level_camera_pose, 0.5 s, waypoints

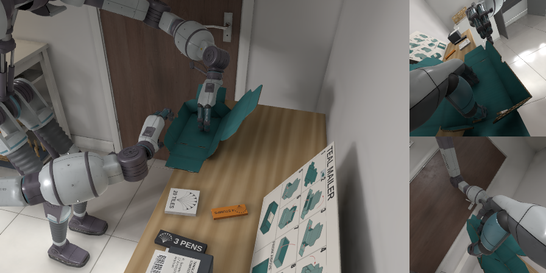R -140 725 986, 27 63 73, 21 -77 60, 79, tips 21 8 153, 30 108 154, 6 108 154. L 15 770 1122, 0 100 0, 16 0 99, 75, tips 22 -10 154, 30 -105 155, 6 -105 154. Base. Camera 1593, 1 60 80, 100 -2 0
R465681497527563573521423560079t500500500i500500500m500500500 L504692530500600500516500599075t500500500i500500500m500500500 B500500500

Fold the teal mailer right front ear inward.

R482678498528561574521421557079 L504696531500600500515500599058t500496500i500502500m500501500
